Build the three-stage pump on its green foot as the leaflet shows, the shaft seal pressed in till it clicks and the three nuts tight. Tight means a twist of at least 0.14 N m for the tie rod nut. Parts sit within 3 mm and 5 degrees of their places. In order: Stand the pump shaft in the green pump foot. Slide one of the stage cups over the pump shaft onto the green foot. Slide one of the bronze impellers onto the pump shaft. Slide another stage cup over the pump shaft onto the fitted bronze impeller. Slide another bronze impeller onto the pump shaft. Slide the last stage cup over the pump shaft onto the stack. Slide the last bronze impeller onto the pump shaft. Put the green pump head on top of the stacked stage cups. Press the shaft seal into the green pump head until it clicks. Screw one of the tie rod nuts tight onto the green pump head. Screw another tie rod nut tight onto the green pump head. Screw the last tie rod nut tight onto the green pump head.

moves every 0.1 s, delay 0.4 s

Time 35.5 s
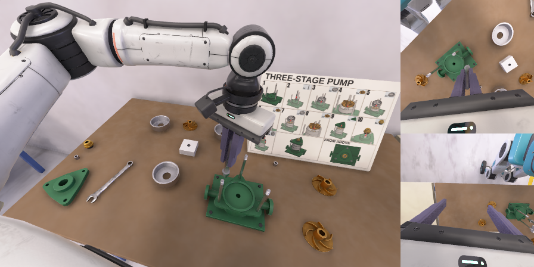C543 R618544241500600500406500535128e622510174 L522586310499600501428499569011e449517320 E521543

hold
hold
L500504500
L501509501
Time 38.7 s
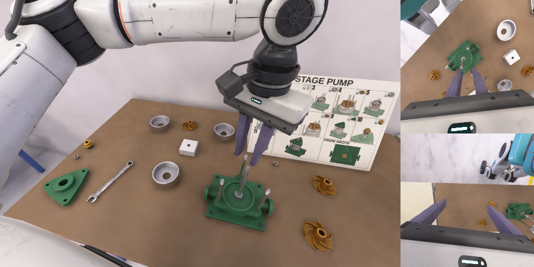C543 R618544241500600500406500535128e622510174 L527572313504600503433501574050e449512318 E521543

L499524547504509494512e489518504
L499525547504509494500e492520504
L500525547504509494512e494520503
L500525547504509494500
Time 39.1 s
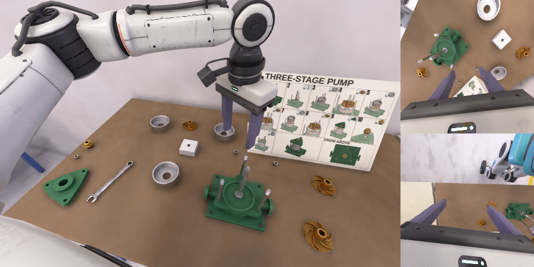C543 R618545241500600500406500535128e622511174 L527580335513599507445501584078e443521321 E521543

L500525547503510494512
L500524546503510494500
L500525542504508494500
L501525530503505496500
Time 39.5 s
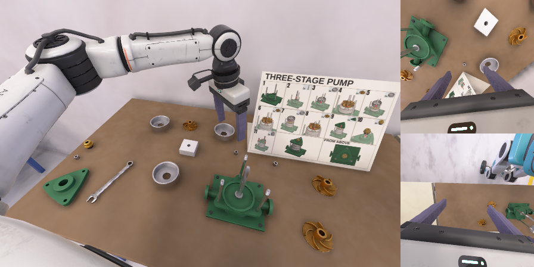C543 R618544241500600500406500535128e622511174 L526591356522597509458501591102e441530322 E521543

L502523517502503498500
L502513507
L501504502501500499505
hold
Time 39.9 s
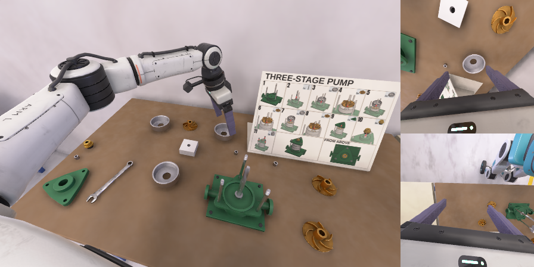C543 R618544241500600500406500535128e622510174 L525602375531595509471501596114e446539323 E521543

hold
hold
L500500499500500500497
hold
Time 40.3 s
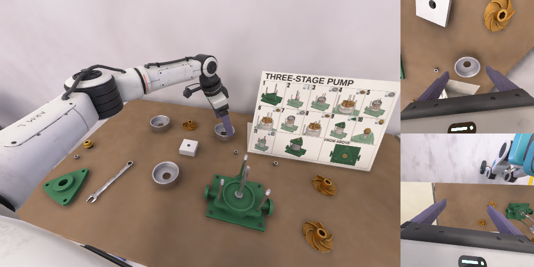C543 R618544241500600500406500535128e622510174 L526607378533594509473500596114e447542323 E521543

hold
hold
hold
L501510501
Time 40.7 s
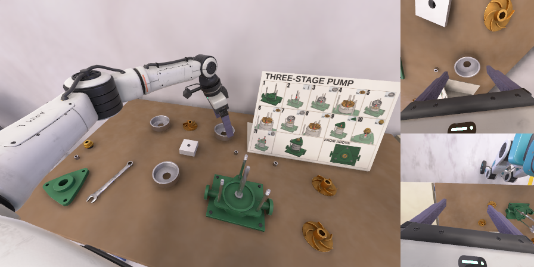C543 R618544241500600500406500535128e622510174 L526607378533594509473500596119e446542323 E521543

L502519502
L502520502e505506499
L501515501
L500510500
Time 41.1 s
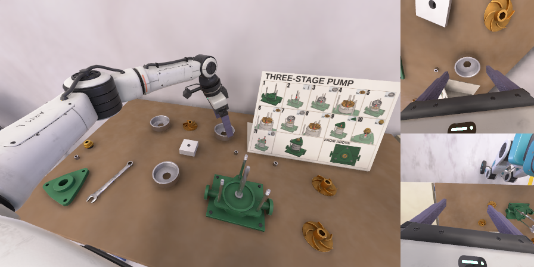C543 R618544241500600500406500535128e622510174 L526609378533594509473500596116e447542323 E521543

L500506500
L500503500
hold
hold
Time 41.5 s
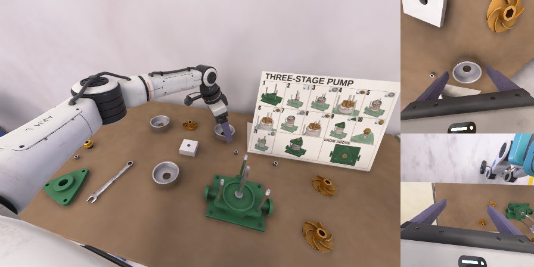C543 R618545241500600500406500535128e622511174 L526616378533594509473500596116e448545322 E521543

L499500500500500500460
L499500500500500500460
L500500500500500500460
hold
L500500500500500500460
